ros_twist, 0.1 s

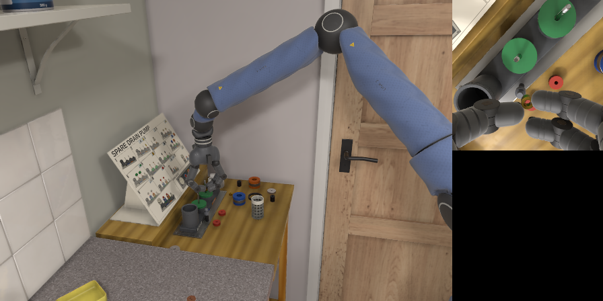R 634 -805 128, 0 2 -100, -95 -31 -1, 4, tips 0 -15 159, 15 13 161, -15 9 159. Base. Camera 701 365 795, -11 -91 -40, -99 14 -4

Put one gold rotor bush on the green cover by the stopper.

twist: {linear: {x: 0.083, y: -0.091, z: -0.032}, angular: {x: 0.00, y: 0.00, z: 0.00}}
gripper: {position: 0.000}
thumb: {thumb_x: 0.000, thumb_y: 0.000, thumb_z: 0.000}
index: {index_x: 0.000, index_y: 0.000, index_z: 0.000}
middle: {middle_x: 0.000, middle_y: 0.000, middle_z: 0.000}
cmd_vel: {linear: {x: 0.000, y: 0.000}, angular: {z: 0.00}}
